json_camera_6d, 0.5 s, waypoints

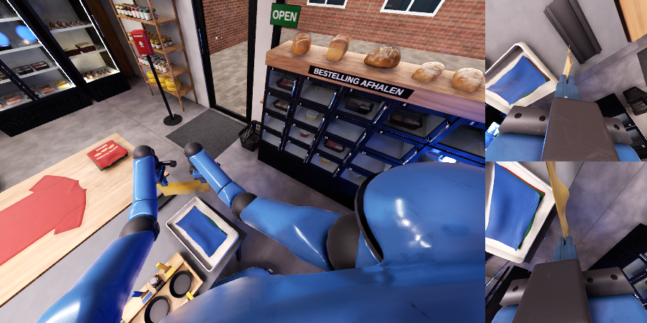R -205 98 847, 0 64 77, -9 -76 64, 2. L -404 113 834, 0 64 77, -10 -76 64, 2. Base. Camera 903, 0 -64 -77
{"right": {"position": [-0.205, 0.098, 0.847], "rotation": [-0.996, 0.072, -0.059, -0.093, -0.764, 0.639], "gripper": 0.002}, "left": {"position": [-0.404, 0.113, 0.834], "rotation": [-0.995, 0.077, -0.060, -0.098, -0.762, 0.640], "gripper": 0.002}, "base": [0.000, 0.000, 0.000]}

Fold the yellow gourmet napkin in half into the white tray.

{"right": {"position": [-0.203, 0.097, 0.848], "rotation": [-0.996, 0.071, -0.059, -0.092, -0.763, 0.640], "gripper": 0.000}, "left": {"position": [-0.403, 0.113, 0.834], "rotation": [-0.995, 0.075, -0.061, -0.097, -0.762, 0.640], "gripper": 0.000}, "base": [0.000, 0.000, 0.000]}
